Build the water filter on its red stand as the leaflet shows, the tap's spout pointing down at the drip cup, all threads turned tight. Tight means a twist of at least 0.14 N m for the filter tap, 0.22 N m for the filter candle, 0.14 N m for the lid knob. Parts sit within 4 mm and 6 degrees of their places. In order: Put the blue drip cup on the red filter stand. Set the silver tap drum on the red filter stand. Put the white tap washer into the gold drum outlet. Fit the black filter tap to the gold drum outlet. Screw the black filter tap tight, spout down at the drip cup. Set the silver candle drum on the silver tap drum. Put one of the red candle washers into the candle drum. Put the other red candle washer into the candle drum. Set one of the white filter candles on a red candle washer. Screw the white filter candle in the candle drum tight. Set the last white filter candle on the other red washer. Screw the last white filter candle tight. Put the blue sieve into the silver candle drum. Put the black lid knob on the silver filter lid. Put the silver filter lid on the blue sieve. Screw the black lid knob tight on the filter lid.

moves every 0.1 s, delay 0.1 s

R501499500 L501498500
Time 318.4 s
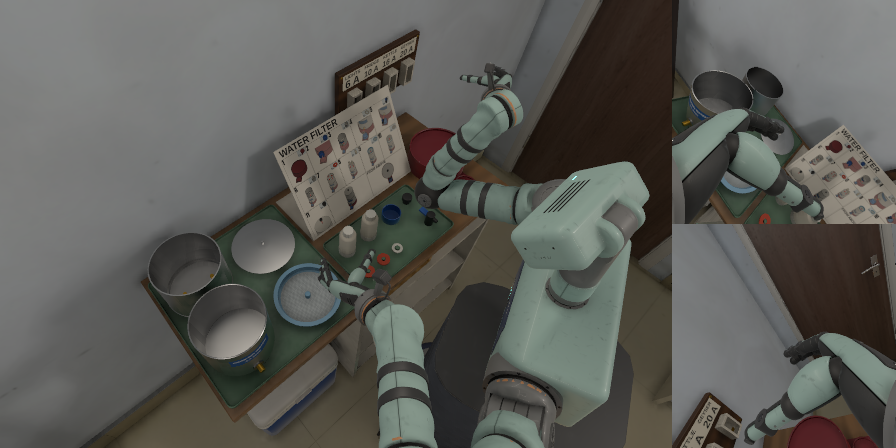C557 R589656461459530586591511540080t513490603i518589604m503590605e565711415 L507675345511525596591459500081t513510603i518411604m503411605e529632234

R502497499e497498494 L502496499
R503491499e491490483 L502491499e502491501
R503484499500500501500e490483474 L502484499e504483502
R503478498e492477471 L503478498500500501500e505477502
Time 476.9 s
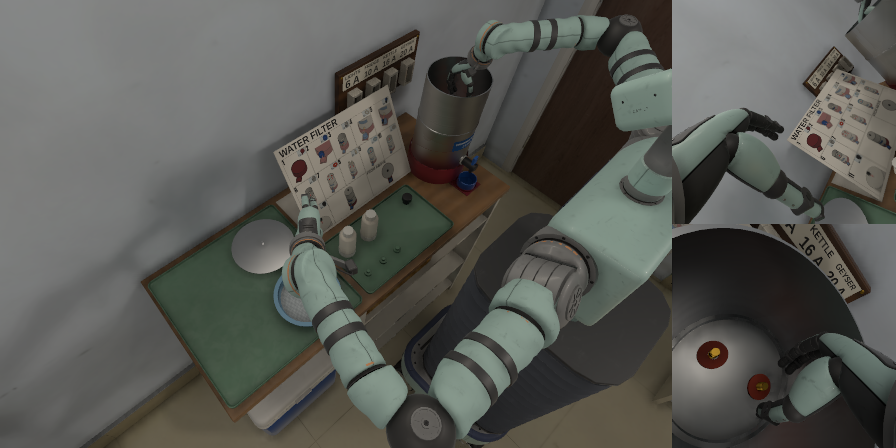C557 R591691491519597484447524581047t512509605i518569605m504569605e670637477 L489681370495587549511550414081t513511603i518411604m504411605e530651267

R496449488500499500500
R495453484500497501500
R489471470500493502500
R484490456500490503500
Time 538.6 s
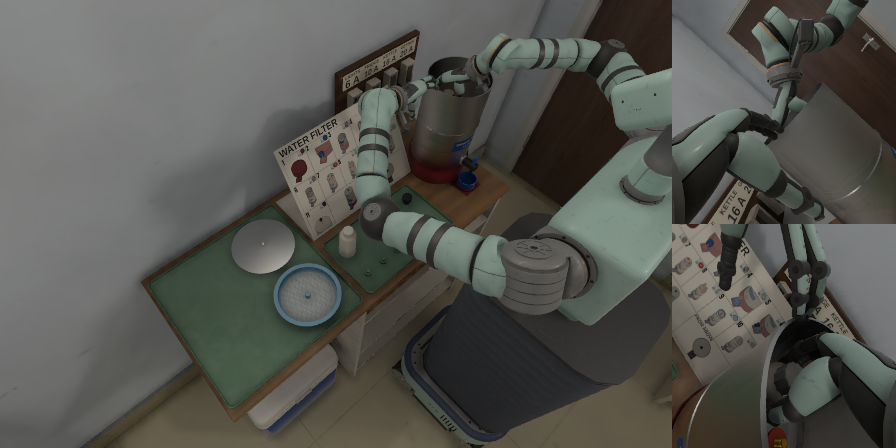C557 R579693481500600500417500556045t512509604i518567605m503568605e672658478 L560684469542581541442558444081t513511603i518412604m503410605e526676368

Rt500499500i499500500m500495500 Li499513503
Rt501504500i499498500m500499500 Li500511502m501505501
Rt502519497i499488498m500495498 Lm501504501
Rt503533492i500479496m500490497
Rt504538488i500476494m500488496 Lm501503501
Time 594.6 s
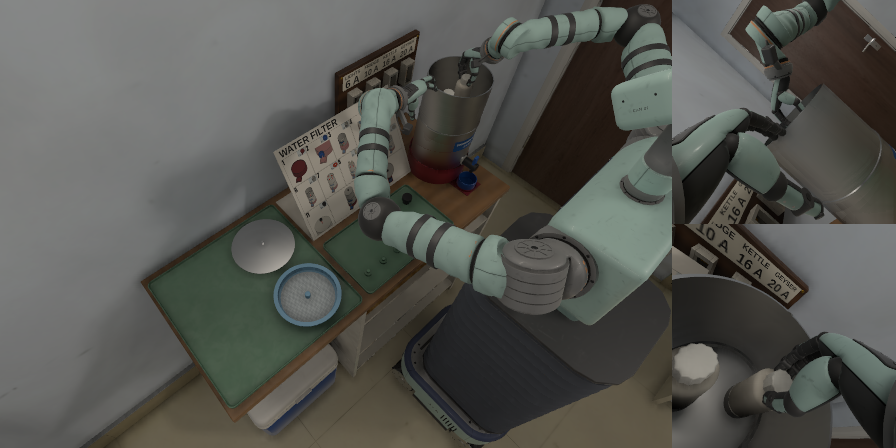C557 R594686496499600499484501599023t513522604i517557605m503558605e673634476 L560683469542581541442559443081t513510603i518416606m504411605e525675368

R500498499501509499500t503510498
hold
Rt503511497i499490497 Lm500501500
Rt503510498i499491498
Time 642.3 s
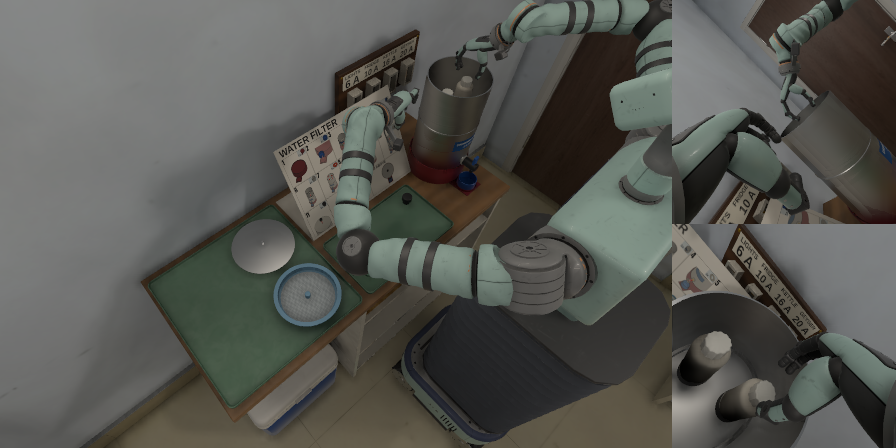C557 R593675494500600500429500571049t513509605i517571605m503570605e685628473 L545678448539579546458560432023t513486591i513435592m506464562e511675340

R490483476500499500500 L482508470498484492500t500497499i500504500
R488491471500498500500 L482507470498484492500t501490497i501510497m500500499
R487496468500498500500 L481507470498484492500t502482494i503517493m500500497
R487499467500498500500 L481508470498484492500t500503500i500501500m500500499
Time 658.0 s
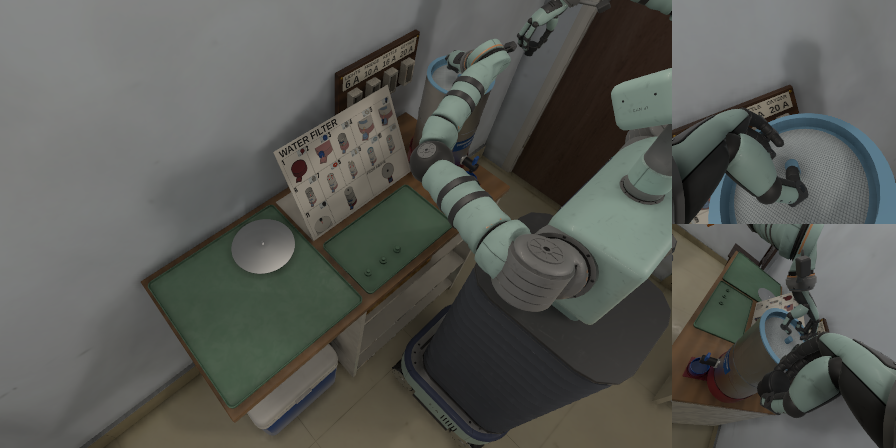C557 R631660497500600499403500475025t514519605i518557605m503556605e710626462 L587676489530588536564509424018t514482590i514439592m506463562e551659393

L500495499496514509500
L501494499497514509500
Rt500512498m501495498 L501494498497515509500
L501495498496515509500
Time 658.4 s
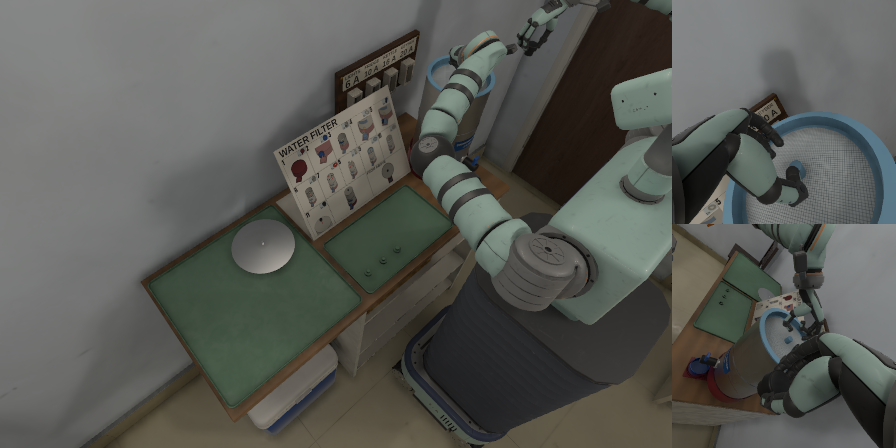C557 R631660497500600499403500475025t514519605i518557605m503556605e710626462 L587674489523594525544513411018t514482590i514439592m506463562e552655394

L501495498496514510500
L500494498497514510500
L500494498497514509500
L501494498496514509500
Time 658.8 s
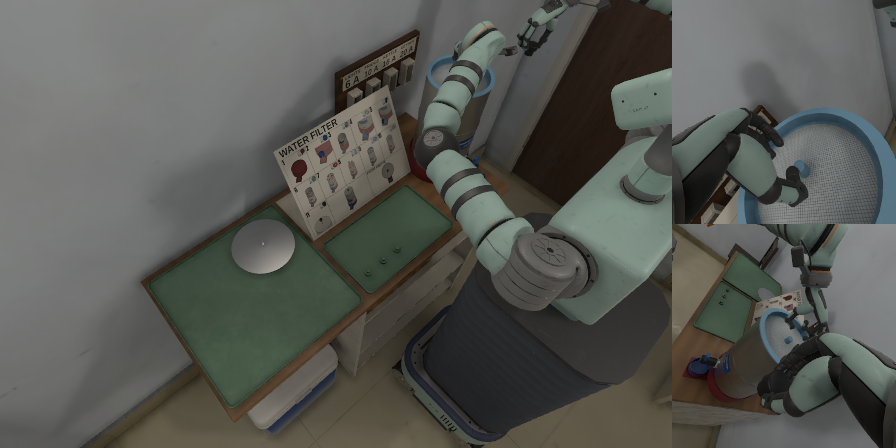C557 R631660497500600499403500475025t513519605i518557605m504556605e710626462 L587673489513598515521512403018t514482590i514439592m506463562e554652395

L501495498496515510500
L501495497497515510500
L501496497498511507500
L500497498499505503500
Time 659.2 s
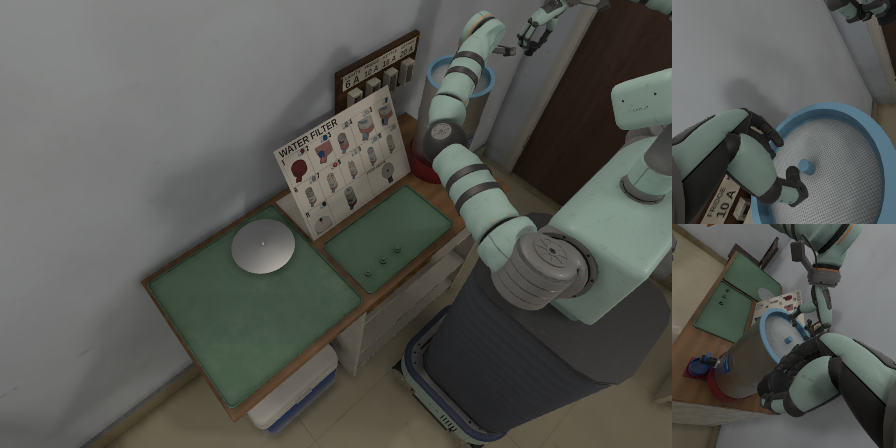C557 R631660497500600499403500475025t513519605i518557605m504556605e710626462 L587671489502600507498508400018t514482590i514439592m506463562e557649396

hold
hold
L500508499
L500517500
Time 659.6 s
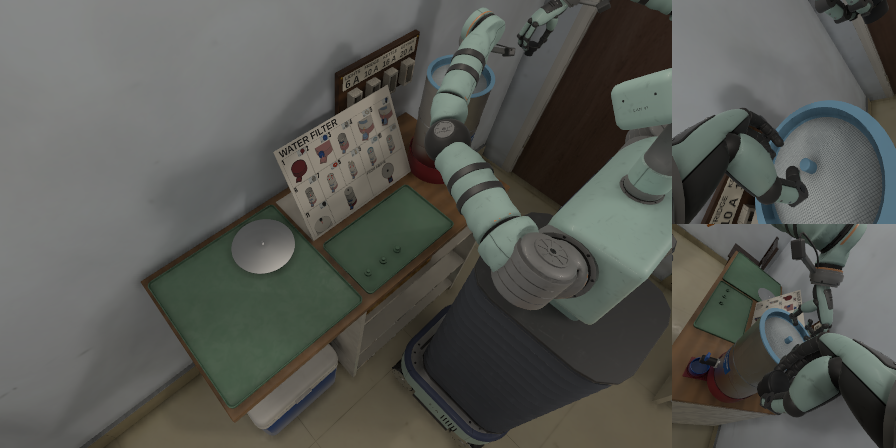C557 R631660497500600499403500475025t513519605i518557605m504556605e710626462 L587672489500600507495507400018t514482590i514439592m506463562e558649396

L500519500
L499518500
L500515499
L500510498
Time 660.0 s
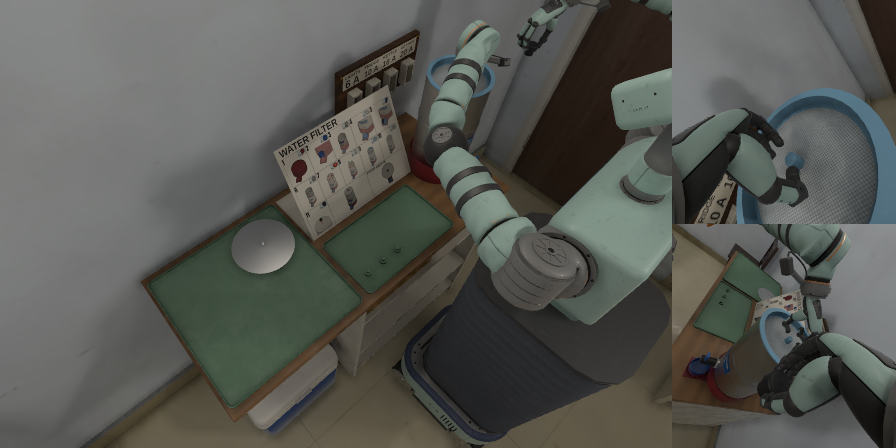C557 R631660497500600499403500475025t513519605i518557605m504556605e710626462 L587681490500600507495507400018t514482590i514439592m506463562e558654396

L500504497
hold
Rt499513497i499494499
Lm499500500
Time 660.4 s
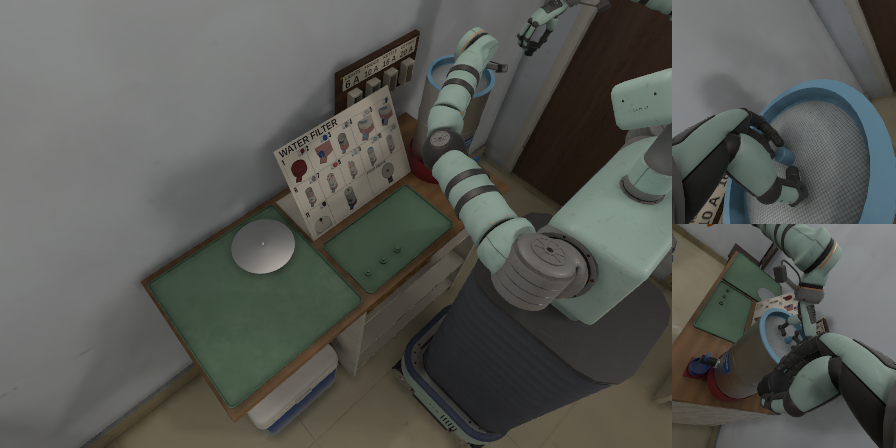C557 R631660497500600499403500475025t513519605i518557605m504556605e710626462 L587683490500600507495507400018t514482590i514439592m506463562e557655396

Lt500498500i500503500
Lt500495500i500505500
hold
Li500505500
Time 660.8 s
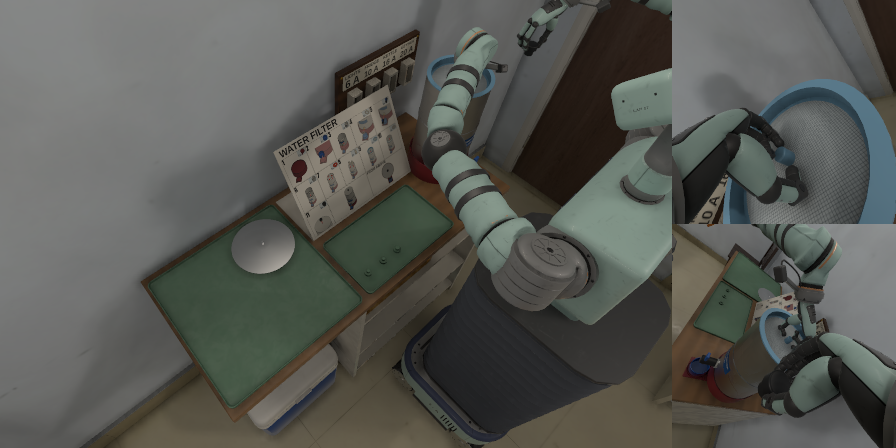C557 R631660497500600499403500475025t512519605i517557605m504556605e710626462 L587683490500600507495507400014t514479590i514442592m505463562e557655396

Rt501513497i500492498 Li500505500
Lt500498500i500505500
Rt501514497 Li501505500
Lt501497501i501505500
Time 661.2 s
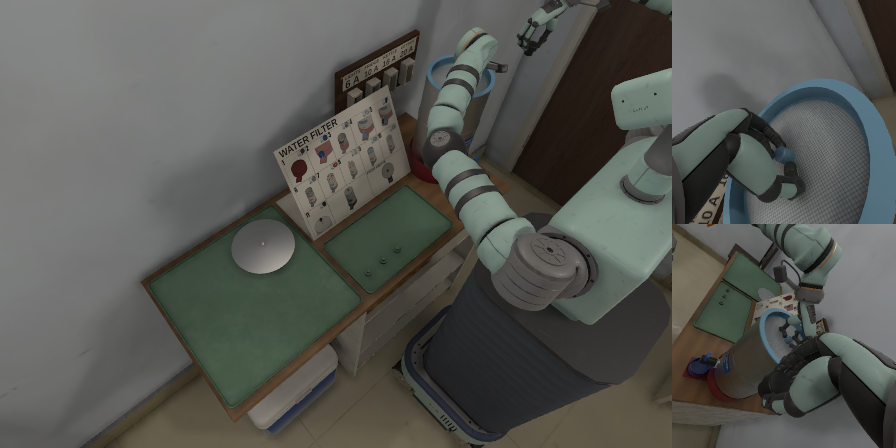C557 R631660497500600499403500475025t512519605i518557605m504556605e710626462 L587683490500600507495507400008t514476590i515447592m505464562e557655396

Li501505500
Lt500501500i500501499
Lt500499499i500503498m501500499
Lt500496497i501506496m501500497
Lt500494497i501507496
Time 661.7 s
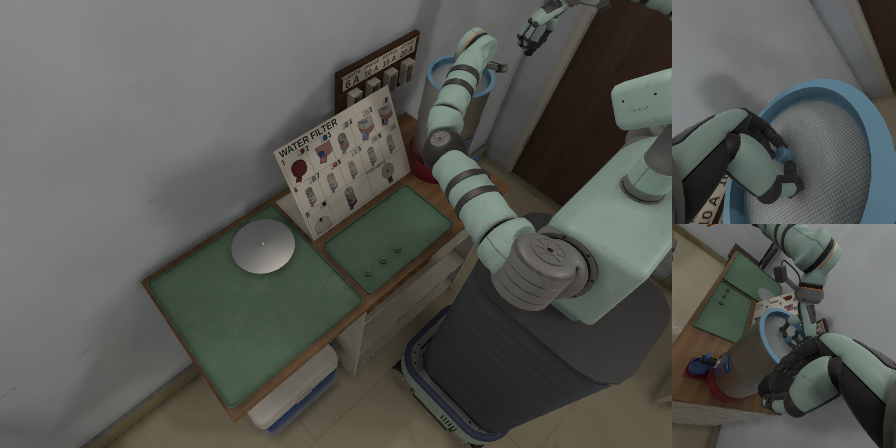C557 R631660497500600499403500475025t512519605i518557605m504556605e710626462 L587683490500600507495507400005t514475590i515450591m506463560e557655396

Li501506497m500500497
Rt502514496 Lt500493498i501507497m500500497
hold
Lt501494498m500500497
hold
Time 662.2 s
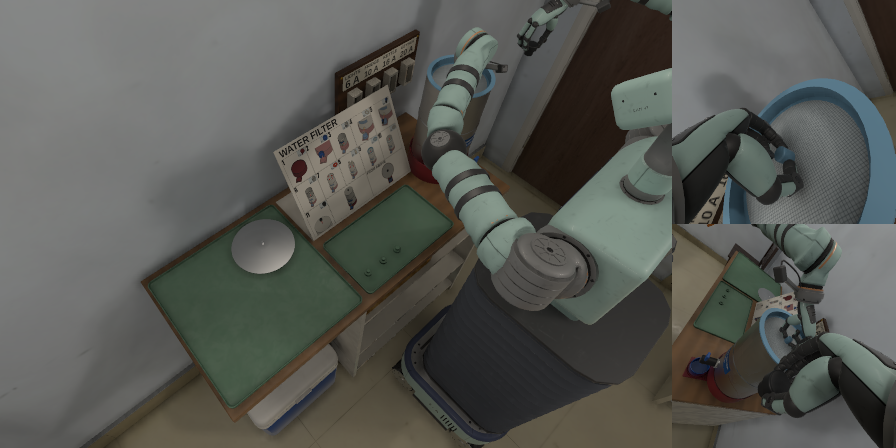C557 R631660497500600499403500475025t513519604i518557605m504556605e710626462 L587683490500600507495507400005t514474590i515450592m506463557e557655396

Rt501512498i500493499 L499498498
Lm500500498
L498498497
hold
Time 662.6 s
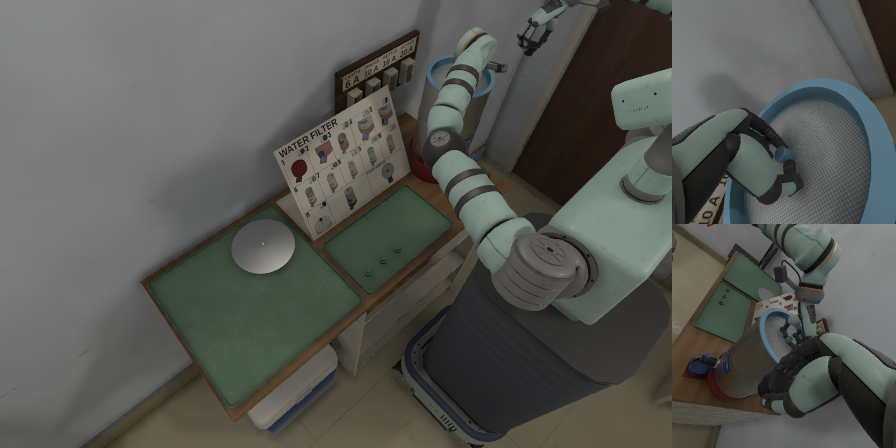C557 R631660497500600499403500475025t513519605i518557606m504556605e710626462 L587683490500600507495507400005t515474590i515451592m506463555e557655396

L499498497m500499499
hold
L500499498
hold
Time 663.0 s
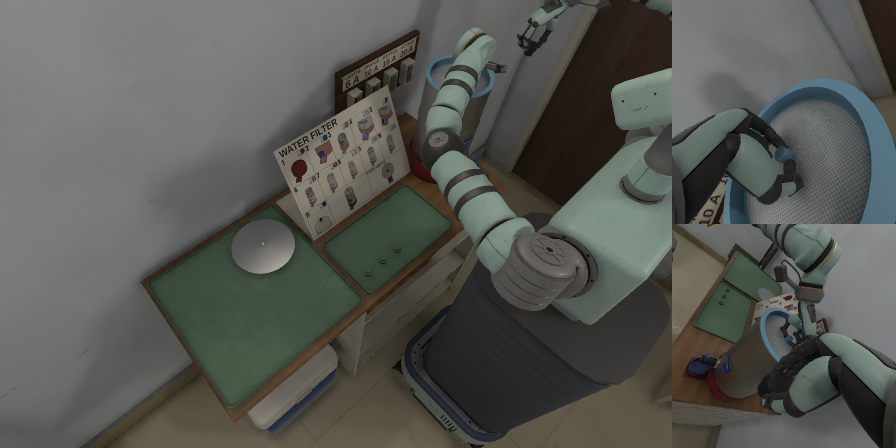C557 R631660497500600499403500475025t513519605i518557606m504556605e710626462 L586683489500600507495507400005t515474590i515451592m506462553e557655396

hold
Lt500497499i501504499
Lt500501500i500501500
Li500499500
Lt500502500i500498500
Lt500503500i500497500
Lt500503500i500497499
Lt499509500i499489499m500501503
Lt499510500i499491499m500500505
Lt499509501i499494500m500500505
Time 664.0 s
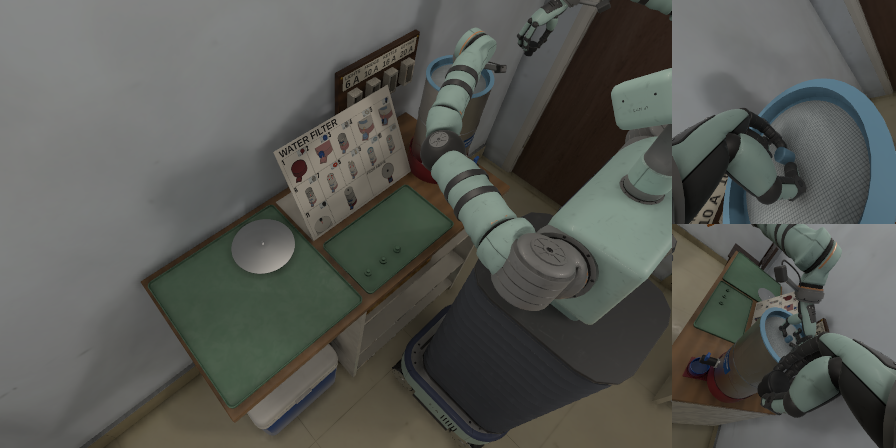C557 R631660497500600499403500475025t513519605i518557606m504556605e710626462 L586683489500600507495507400015t514481590i515443591m506463555e557655396

Lt499506501m500500505
Lm500501504
Lm500501503
Lt501501500
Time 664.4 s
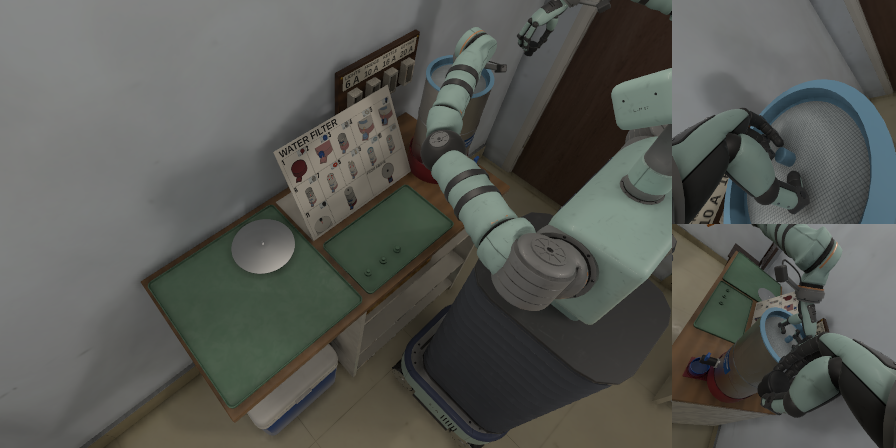C557 R631660497500600499403500475025t513519605i518557606m504556605e710626462 L586683489500600507495507400023t513487590i514439591m506464561e557655396

Rt502512497i499493498 Lm500500501
L500492498t501500500
L500480497
L501473497t500497500
L502473496t500495500
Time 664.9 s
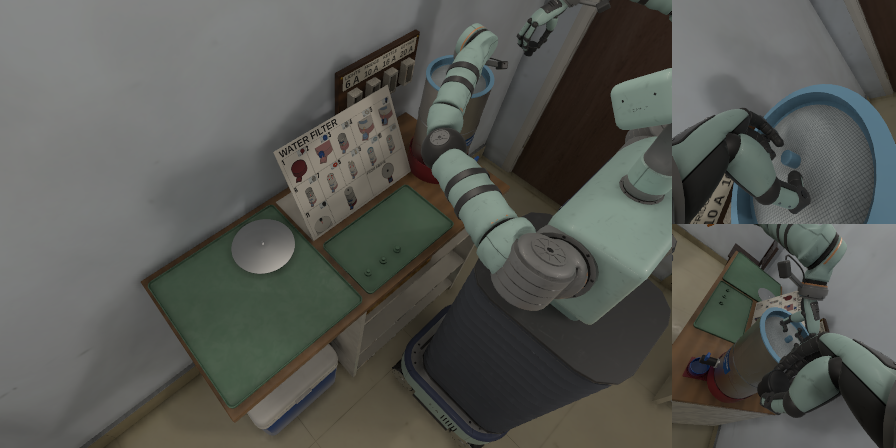C557 R631660497500600499403500475025t514519605i518557606m504556605e710626462 L586677489500600507495507400023t514487590i514439591m506464562e557651396

L502480496t500496500
L500490497
hold
hold
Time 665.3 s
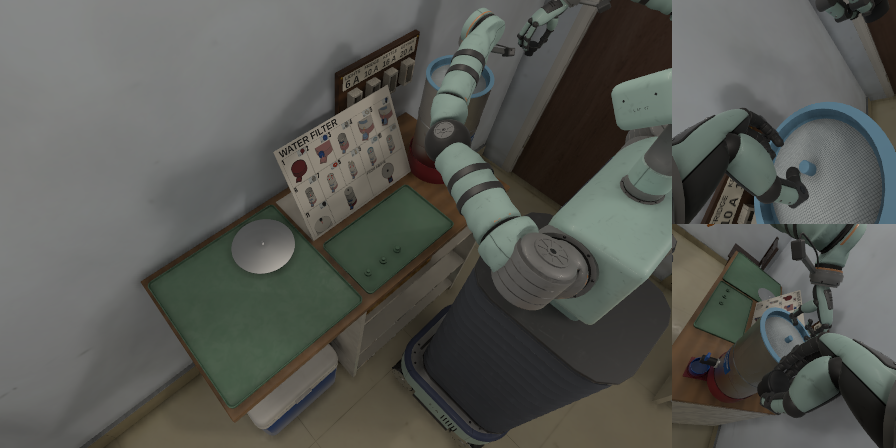C557 R631660497500600499403500475025t514519605i518557606m504556605e710626462 L587671489500600507495507400018t514482590i514439591m506464562e558649396

hold
L490499489500497500500t500496500i500505500e486500495
L478498479500494500500
L467498471500491500500
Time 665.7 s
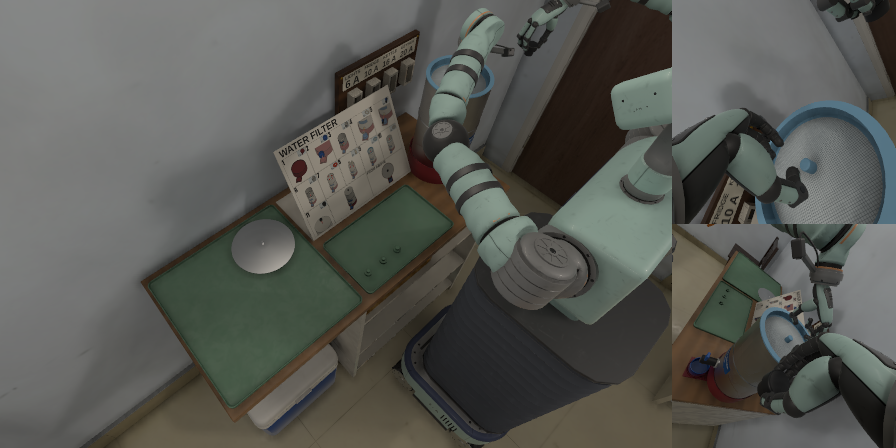C557 R631660497500600499403500475025t514519605i518557606m504556605e710626462 L584671486500600507498507400016t514481590i514441592m506464562e551649394

L460499466499490500500t500497500
L458499464499490499500t500502500i500501500
L458499465499489499500t500499499i500504499m500500499
L459499465498489500500t501500500i500501500m499500500
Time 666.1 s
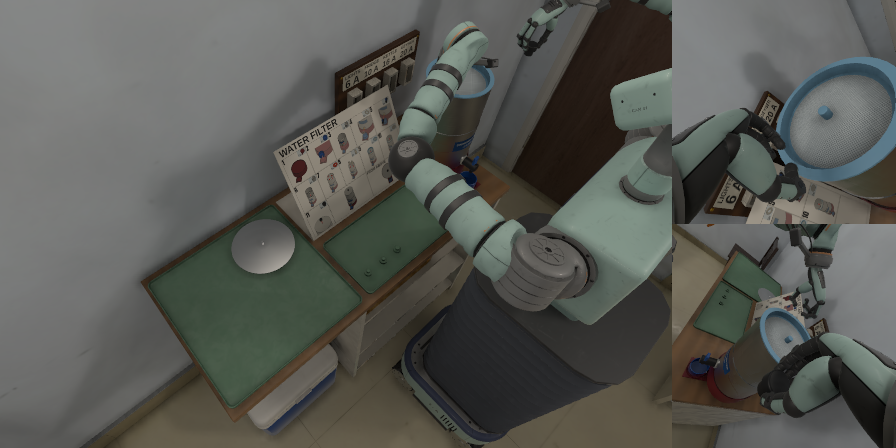C557 R630660497500600499403500475025t514519605i518557606m504556605e710626462 L567671472500600507513507401012t514479591i514444591m506464562e533652382

L459499465498489500500t500498499i500502499
Rt500512497 L458498465498489500500t501499500i500498500m500500501
L458499465498489500500t500499500
L457500465499489499500
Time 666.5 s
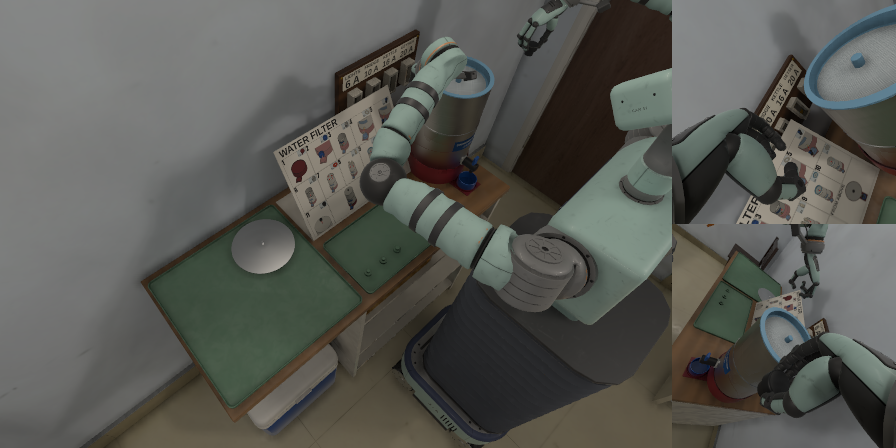C557 R631660497500600499403500475025t514519605i518557606m504556605e710626462 L549671457499600505529505405010t515477590i515445591m505464562e520653369

L457501465499490499500
L458503465499490500500
L458505466499490500500
L458507467499491500500
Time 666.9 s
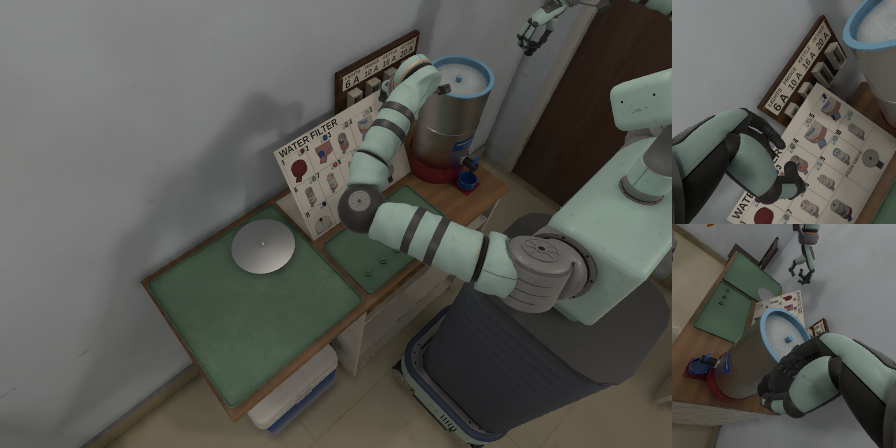C557 R630660497500600499403500475025t513519604i518557606m504556605e710626462 L530673443499600505544505410010t515477590i515444591m505464562e511653352

L458509468498491500500e489508466
L459512469498491500500
L459513470499492500500
L459514470500493500500
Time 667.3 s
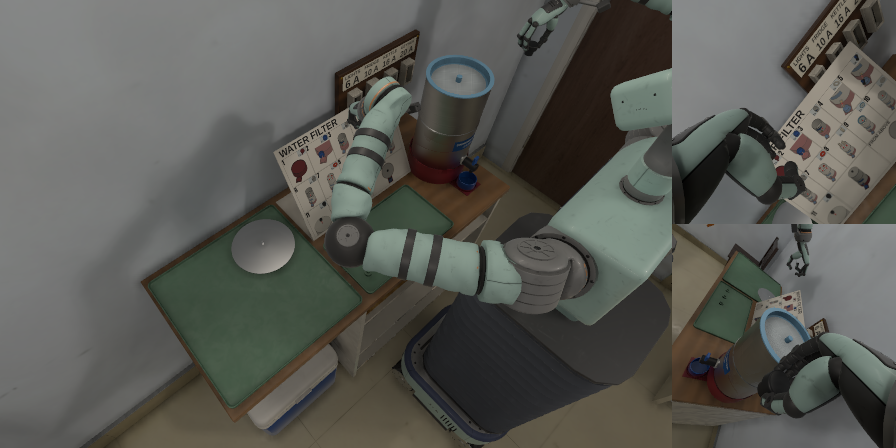C557 R631660497500600499403500475025t513519604i518557606m504556605e710626462 L512678429499600503556503417010t515477590i515444591m505464562e507657337

L458514470499492500500
L459514470499492500500
L460514471500493500500
L459514471500493500500
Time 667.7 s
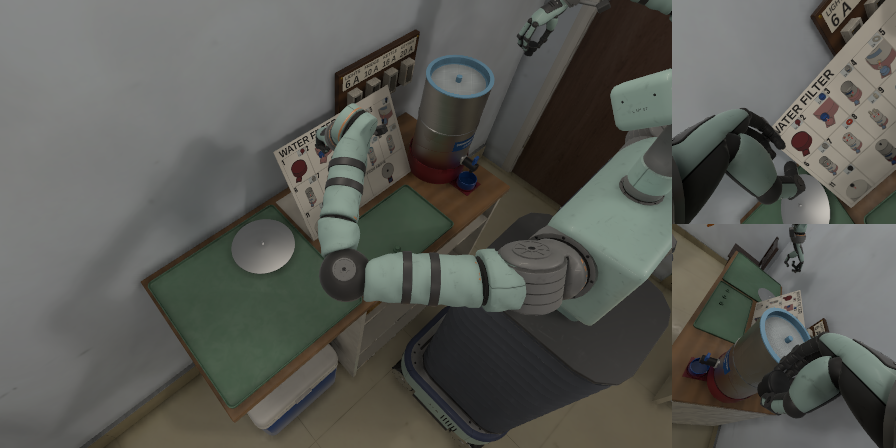C557 R630660497500600499403500475025t513519604i518557606m504556605e710626462 L493685416500600502565502424010t515477590i515444591m505464562e506659323

L459515471499492500500
L460517472499492500500
L460520474500492500500
L463526479500493501500
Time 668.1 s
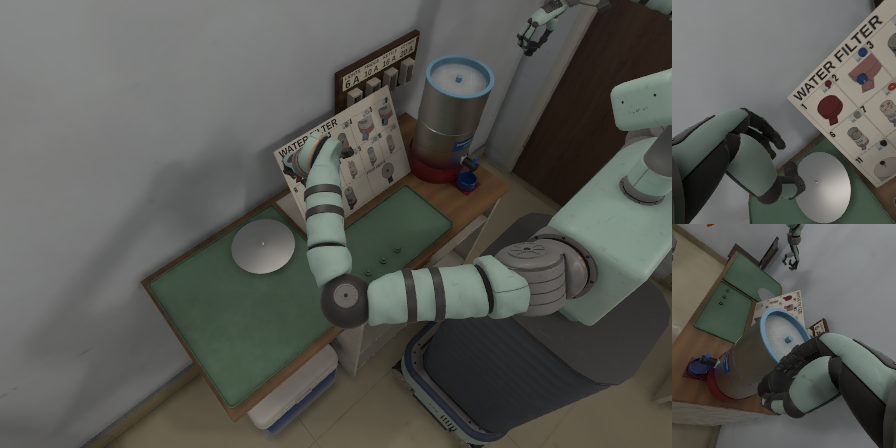C557 R630660496500600499403500475025t513519604i518557606m504556605e710626462 L475693403500600501573501432010t515477590i515444591m505464562e507661314

L465533483499494501500
L470539490499494500500
L475543497500495500500
L481547503500496501500
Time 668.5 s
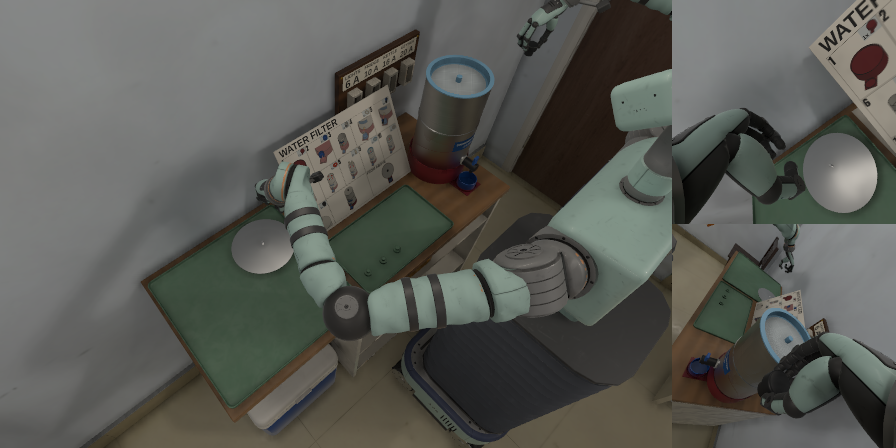C557 R630660496500600500403500475025t513519604i518557606m504556605e710626462 L460709397501600500579500439010t515477590i515444591m505464562e508669315

R501498499 L485548507500496501500
Rt499512498 L487548509500497501500
L488547510500497501500
L489543509
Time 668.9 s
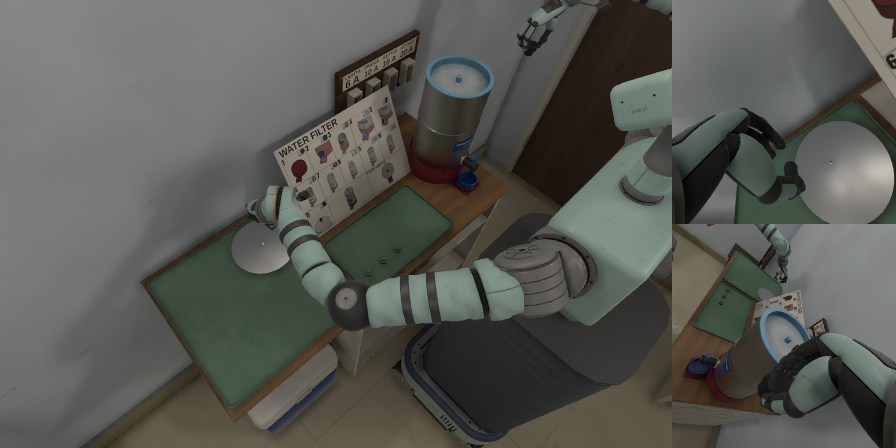C557 R630660496500600500403500475025t513519605i518557606m504556605e710626462 L452730400500600500582500443010t515477590i515444591m505464562e511679325

L491537508500498501500
L493530506500498501500
L495522505
L498510503
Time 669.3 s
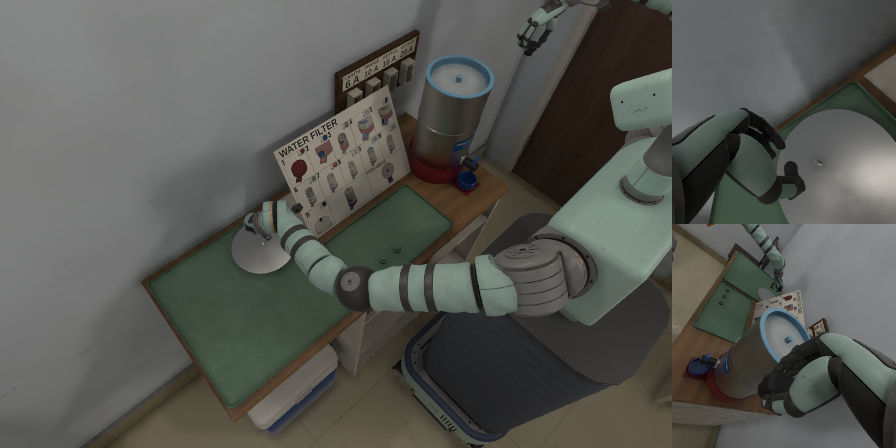C557 R630660497500600500403500475025t512519605i518556606m504556605e710626461 L448747403500600499584500446010t515477590i515444591m505464562e515685336

L501502501
Rt502512497
L501498499500499500500
hold
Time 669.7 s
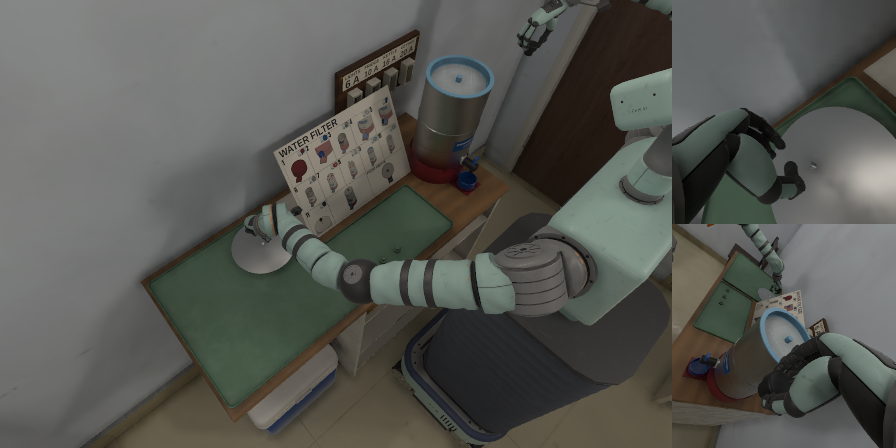C557 R631660496500600500403500475025t512519605i518557606m504556605e710626461 L448748403500600500584500446010t515477590i515444591m505464562e515685338

hold
hold
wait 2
L501498500
hold
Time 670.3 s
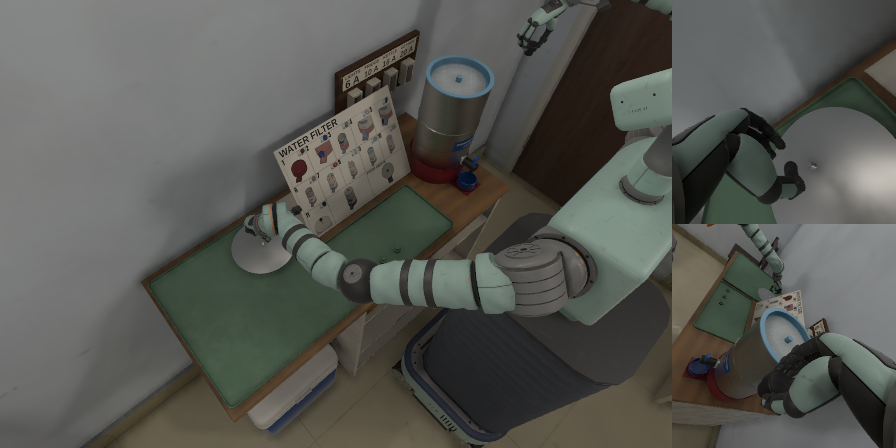C557 R630660497500600499403500475025t513519605i518557606m504556605e710626461 L448748404500600499585500447010t515477590i515444591m505464562e515685338

hold
hold
L501507499
L502517499
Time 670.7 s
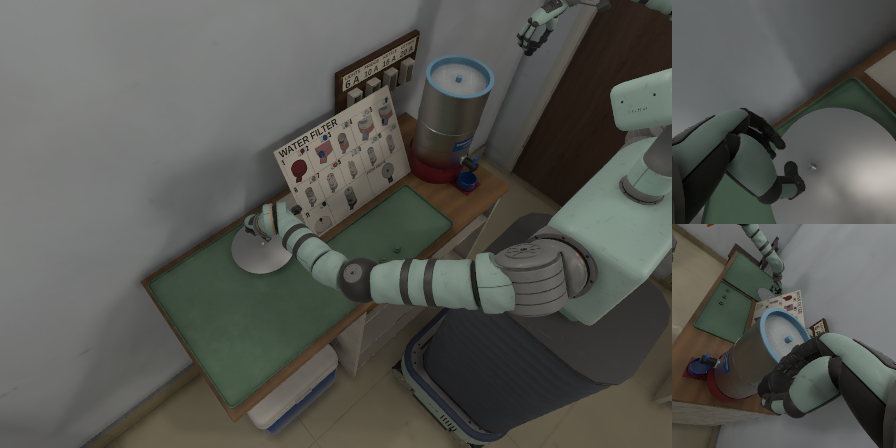C557 R631660496500600500403500475025t513519605i518557606m504556605e710626461 L448750404500600500585500447010t515477590i515444591m505464562e515685339

L502520499
L501518499501501500500
L501514499
L501510499
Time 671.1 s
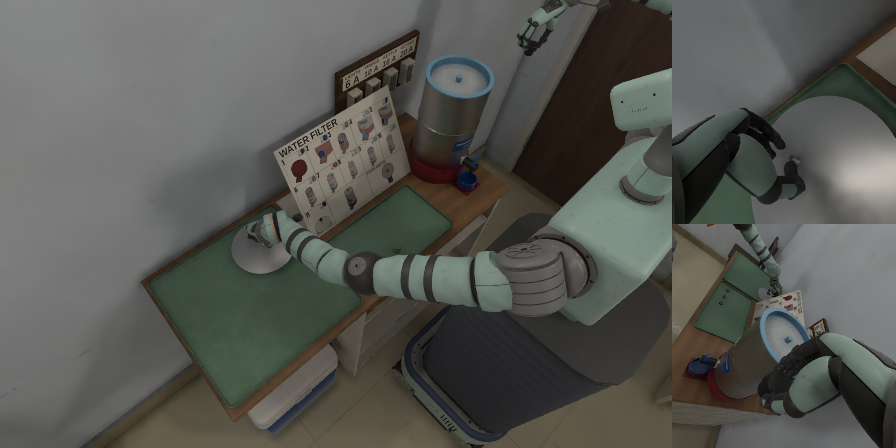C557 R630660497500600499403500475025t513519605i518557606m504556605e710626461 L448759404500600500584500446010t515477590i515444591m505464562e519688345

L501504499
L501500499
hold
hold
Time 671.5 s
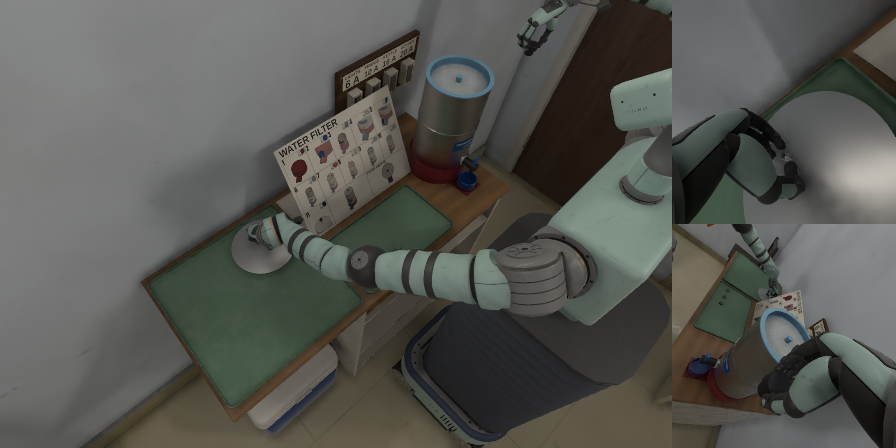C557 R631660497500600499403500475025t513519605i518557606m504556605e710626461 L448760404500600500584500446010t515477590i515444591m505464562e520688347

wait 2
L502498498
hold
L502498498
hold
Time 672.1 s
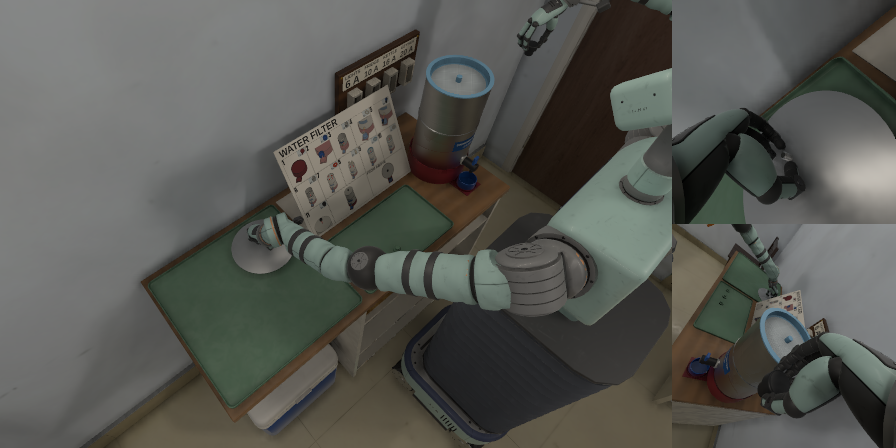C557 R631660497500600499403500475025t513519605i518557606m504556605e710626461 L448760404500600500584500446010t515477590i515444591m505464562e519688346

L501498498
hold
Lt500495500i500504500
hold
Li500504500
Li500504500
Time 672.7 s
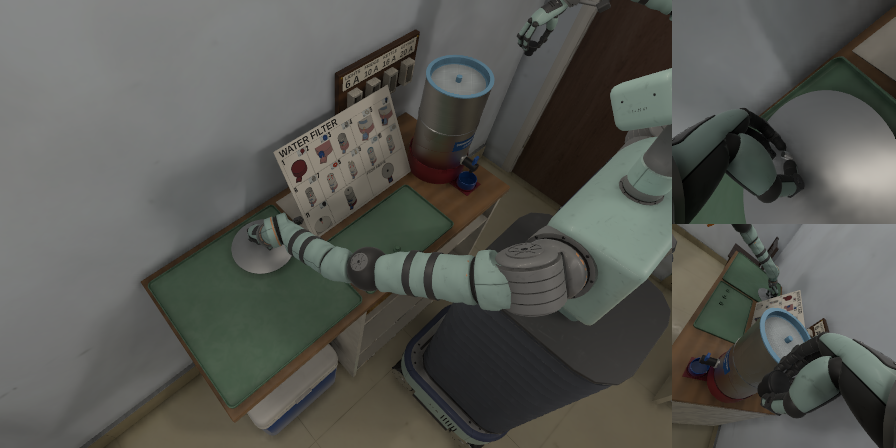C557 R631660497500600499403500475025t513519605i518557606m504556605e710626461 L448760404500600500584500446005t515473590i515447591m505464562e519688346

Li500504500
Lt500499500i500504500
Lt500499500i501505500
Lt500497500i501505500
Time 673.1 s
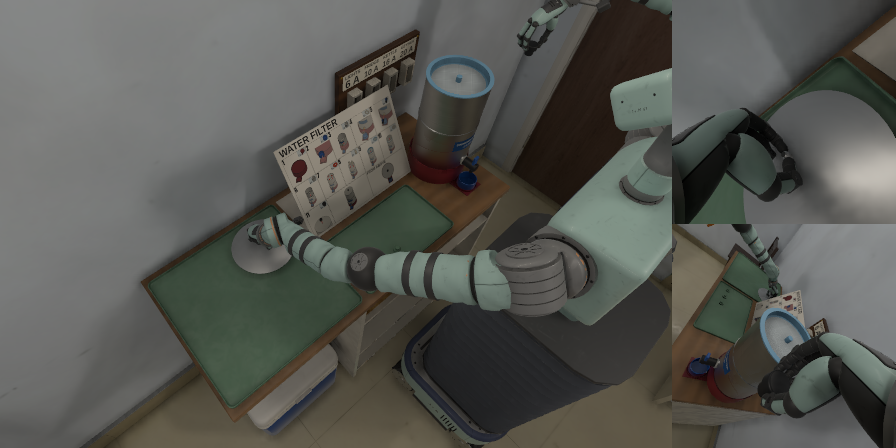C557 R631660497500600499403500475025t513519605i518557606m504556605e710626461 L448760404500600500584500446001t515471590i515451591m505464562e519688346

Lt500496500i501505500
Lt500501500i500501500
Lt501496498i501504497m500500499
Lt501492495i501508494m500500497
Lt502489494i502510493
L501496499t501490494m500500497
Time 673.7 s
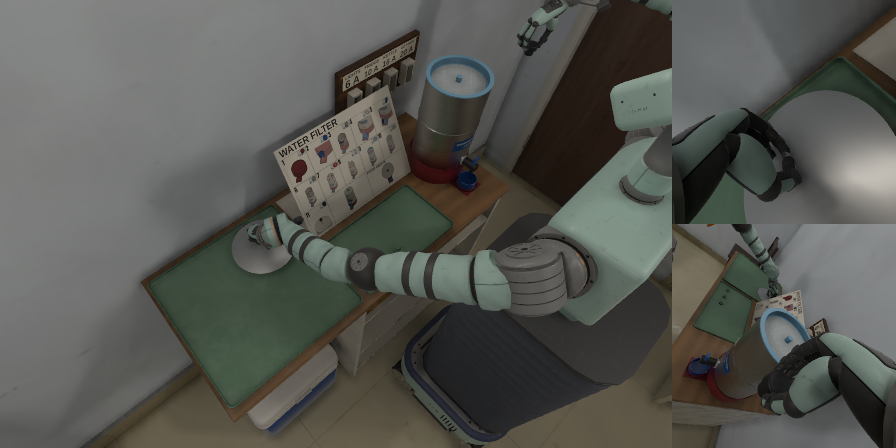C557 R630660497500600499403500475025t513519605i518557606m504556605e710626461 L448760404500600500584500446000t515470590i516454591m505464561e519688346

L501492499t501489494i502511494m500500497
L501486498
L502482498m500500497
L502480499
